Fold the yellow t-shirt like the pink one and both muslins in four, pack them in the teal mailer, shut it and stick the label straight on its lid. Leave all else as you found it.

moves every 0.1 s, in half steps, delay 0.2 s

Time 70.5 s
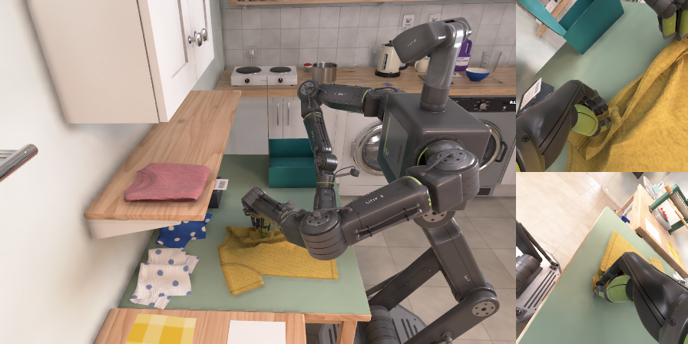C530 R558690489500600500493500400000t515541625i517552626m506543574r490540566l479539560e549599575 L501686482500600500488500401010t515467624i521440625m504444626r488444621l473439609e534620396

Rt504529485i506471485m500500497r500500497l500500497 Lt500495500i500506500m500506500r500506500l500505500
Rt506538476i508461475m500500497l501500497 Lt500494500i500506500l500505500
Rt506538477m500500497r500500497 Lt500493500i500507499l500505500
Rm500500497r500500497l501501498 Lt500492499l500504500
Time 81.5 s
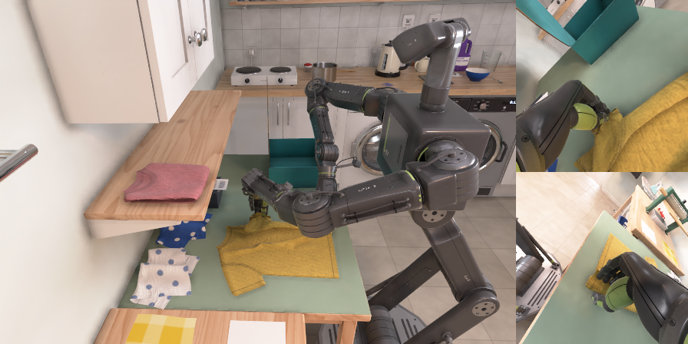C530 R560683492500600500492500400026t515527624i521568625m504568625r488569622l472571609e557600584 L500681500500600500488500401000t514457624i521449626m503454625r488453622l473451609e531618412

R505502495
R505500495
R503500495
R505500495
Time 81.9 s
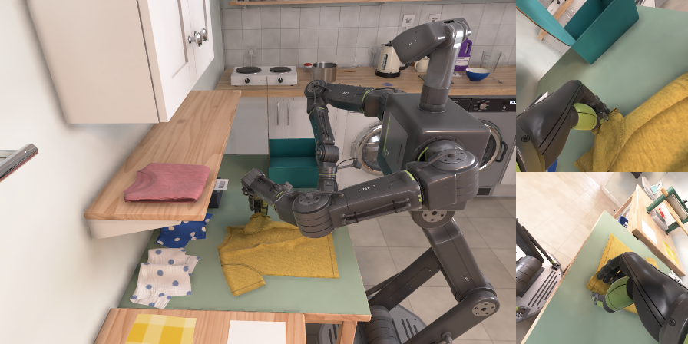C530 R560684492500600500492500400028t515526624i521568625m504568625r488569622l472571609e557601583 L500682500500600500488500401000t514457624i521449626m503454625r488453622l473451609e531618412

R505500495
hold
hold
R501506498
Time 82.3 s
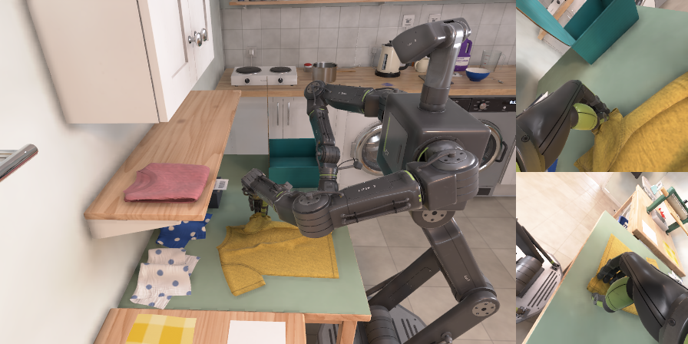C530 R560684491500600500492500400028t515526624i521569625m504569625r488569622l472571609e557602583 L500682500500600500488500401000t514457624i521449626m503454625r488453622l473451609e531618412

R501514498
R501516498
R502514499
R504514499
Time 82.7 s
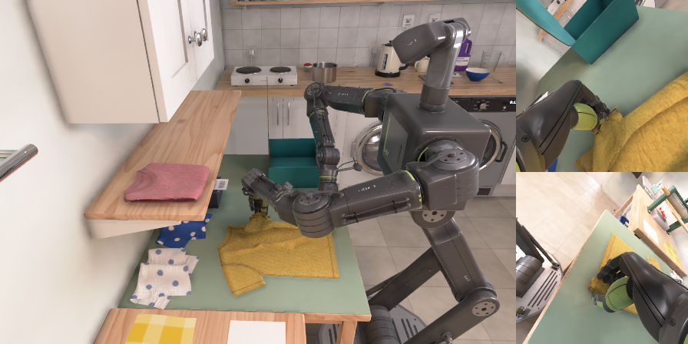C530 R560686491500600500492500400028t515526624i521569625m504569625r488569622l472571609e557604583 L500682500500600500488500401000t514457624i521449626m503454625r488453622l473451609e531618412

R502514499
R501508498502498499500
hold
R501498498500500500500
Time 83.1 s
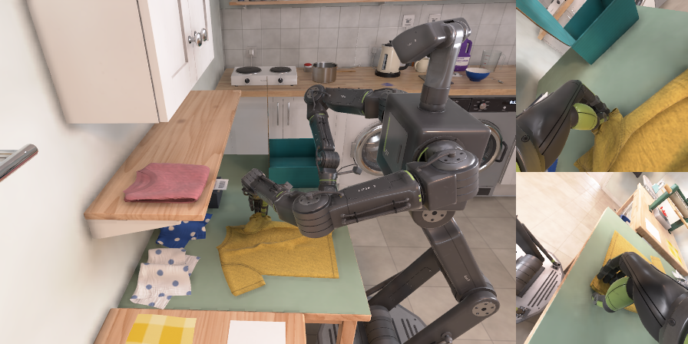C530 R561690491500600500492500400028t515526624i521569625m504569625r488569622l472571609e557607582 L500681500500600500488500401000t514457624i521449626m503454625r488453622l473451609e531618412

hold
hold
hold
R501502498
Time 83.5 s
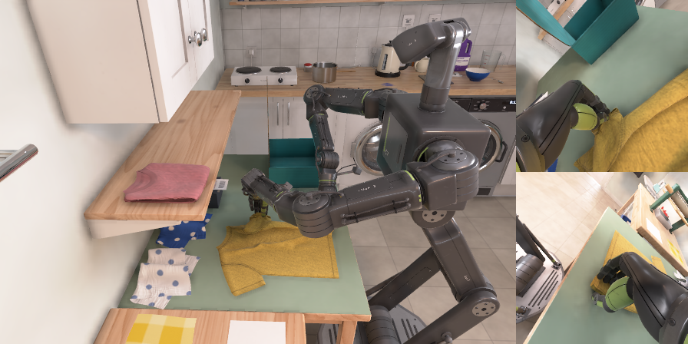C530 R561690491500600500493500400028t515526624i521568625m504568625r488569622l472571609e556606582 L500681500500600500488500401000t514457624i521449626m503454625r488453622l473451609e531618412

R501504498
R501504498
R502504499i500500501
hold
Rm500501501
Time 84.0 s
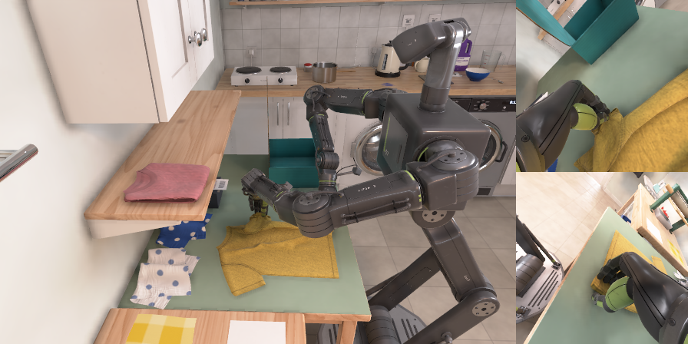C530 R561690491500600500493500400028t515526624i521568625m504568625r488569622l472571609e556607582 L500681500500600500488500401000t514457624i521449626m503454625r488453622l473451609e531618412

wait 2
Rt500504500i500495500m500496501r500495500l501495500
hold
Rt500504500i500494500m500495500r500494500l500495500
Rt500504500i500494500m500495500r500494500l500495500
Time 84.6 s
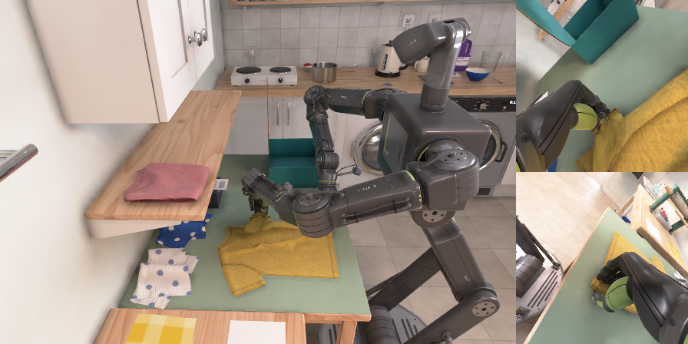C530 R561690491500600499493499400023t515527624i521565626m504566625r488567622l472568609e557607582 L500682500500600500488500401000t514457624i521449626m503454625r488453622l473451609e531618412

Ri500494500m500495500r500494500l500495500
Rt500503500i500493499m500495500r500494500l500495500
Rt500504500i500493499m500495500r500494500l500495500
Rt500504500i500494500m500495500r500494500l500495500
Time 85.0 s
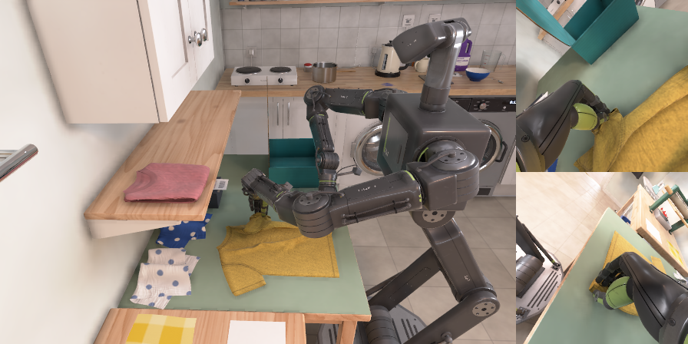C530 R561690490500600499493499400012t515532624i521559626m504559625r488559622l472562609e557607582 L500681500500600500488500401000t514457624i521449626m503454625r488453622l473451609e531618412

Rt500504500i500495500m500496500r500494500l500495500
Rt500504500i500495499m500496500r500494499l500495500
Rt500505500i500494498m500496500r500494499l500495500
Rt500506500i500495499m500496501l500495500
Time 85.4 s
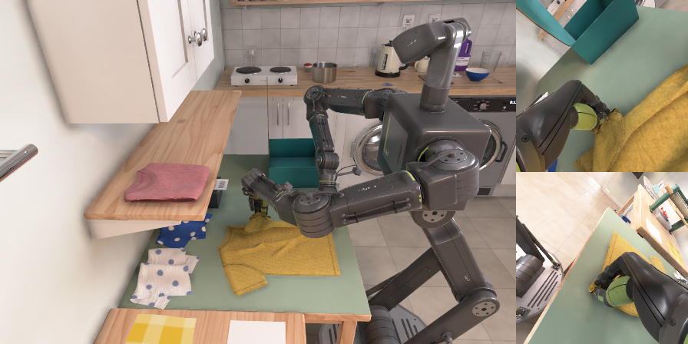C530 R561690490500600499493499400002t515536624i521552626m504553625r488552622l472556609e557607582 L500681500500600500488500401000t514457624i521449626m503454625r488453622l473451609e531618412

Rt500507499m500496500l501496500
Rt500505499i500499500m500499500
R502504501t502520493i499491496m500495497
Rt504534484i498483492m501491495
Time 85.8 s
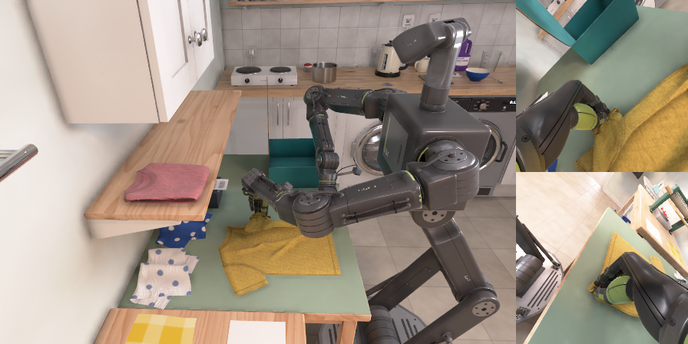C530 R561690490500600499493499400000t515536626i521550626m504550626r488547621l472550609e556607582 L500681500500600500488500401000t514457624i521449626m503454625r488453622l473451609e531618412

Rt506543477i497477489m501488494
hold
hold
hold
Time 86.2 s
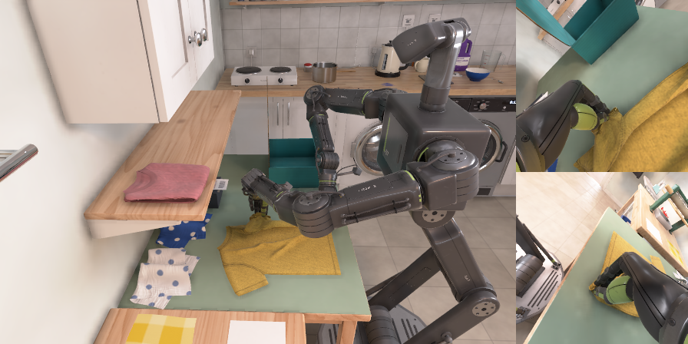C530 R561690491500600500493500400000t515538625i521550626m505550625r488547621l473549609e557607582 L500682500500600500488500401000t514457624i521449626m503454625r488453622l473451609e531618412

Rt505542477
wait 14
R504500507 L501498510500502500500
R504498514 L500500525
R503496518 L503502532500502500500
R503494518 L500500531
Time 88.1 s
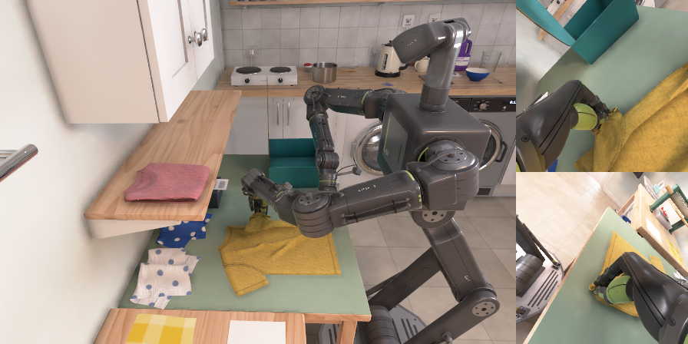C530 R561690491500600500493500400000t515538625i522550626m506550626r488547621l473549609e557606582 L500682501500600500487500401000t514457624i521449626m503454625r488453622l473451609e531618413

R503492518500502500500 L500500529500502500500
R502494516e516492512 L500500529
R502496514e517494516 L502502529
R502498514e516496512 L502504529501502502500
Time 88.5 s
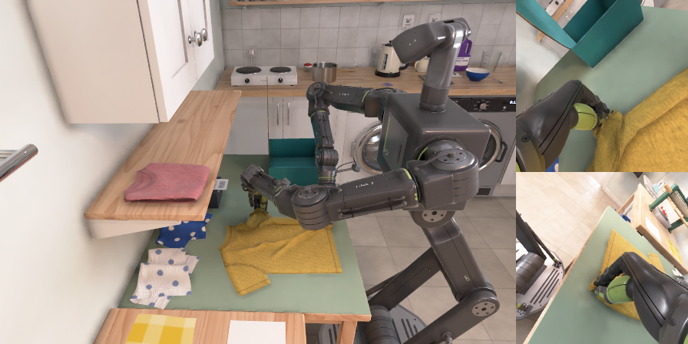C530 R561689495500600500492500400000t514539625i522550626m506550626r488547621l473549609e560604585 L500682508500600500486500401000t514456624i521448626m503454625r488453622l473451609e531619421

R502498516502500499500e516496512 L502506529
R502500516e516496514 L500506529500504500500
R502500514e516496514 L500508529
R502500514e516496512 L502506529
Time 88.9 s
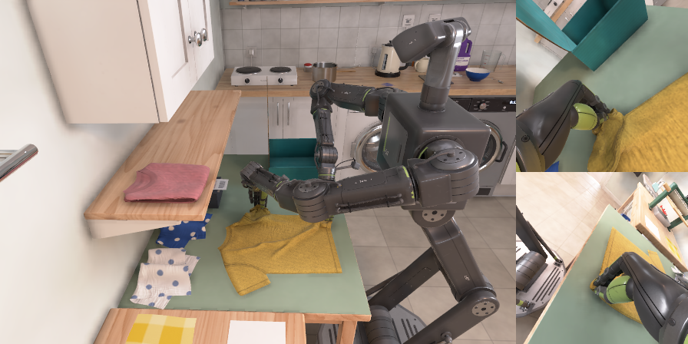C530 R561689499500600500492500400000t514539625i522550626m506550626r488547621l473549609e564603589 L499684515500600500484500401000t514456624i521448626m503454625r488453622l473451609e532620429

R502500514e515498508 L501506527501502502500
R501500512e515500508 L500506525
R502500508e509500504 L502502514
Re502498501 L503498503
